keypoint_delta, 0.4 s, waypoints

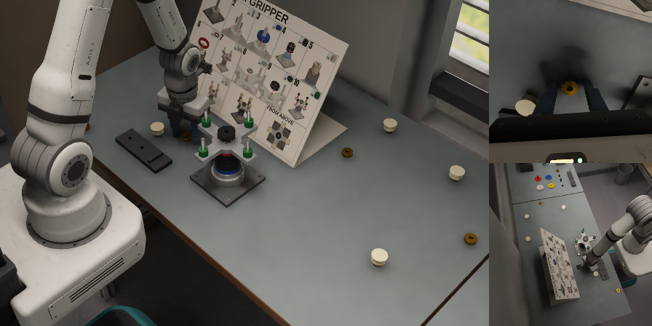R -140 1053 1136, 0 100 -1, 88 0 -47, 44. Base. Camera 1068, 0 71 70, 100 0 0

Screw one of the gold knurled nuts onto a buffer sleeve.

R500500500527500486473501515 B500500500
